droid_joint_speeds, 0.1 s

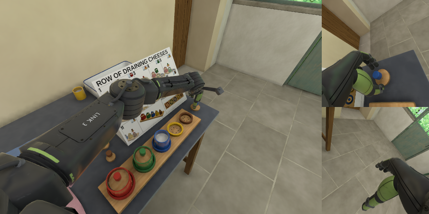R joints -44 40 92 115 87 -100 -26, 157 -569 190, 0 0 -100, 100 0 0, 96, tips 15 -12 123, 21 106 124, 4 106 125, -13 107 122, -28 104 102. L joints 81 1 -102 38 68 -46 45, 695 22 41, 0 0 -100, -100 9 0, 49, tips 15 -15 124, 24 -79 125, 6 -79 125, -10 -40 66, -21 -39 60. Torso joints 403. Base. Head 18 45. Camera 99 22 575, 67 22 -71, 31 -95 0

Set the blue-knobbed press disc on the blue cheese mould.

[0.00, 0.00, 0.00, 0.00, 0.00, 0.00, 0.00, 0.00, 0.000, 0.000, 0.000, 0.000, 0.000, 0.000, 0.000, 0.000, 0.000, 0.000, 0.000, 0.000, 0.000, 0.000, 0.000, 0.00, 0.00, 0.00, 0.00, 0.00, 0.00, 0.00, 0.50, 0.000, -0.026, 0.000, 0.000, 0.031, 0.000, 0.000, 0.029, 0.000, 0.000, 0.000, 0.000, 0.000, 0.000, 0.000, 0.000, 0.000, 0.000, 0.00, 0.00, 0.00]
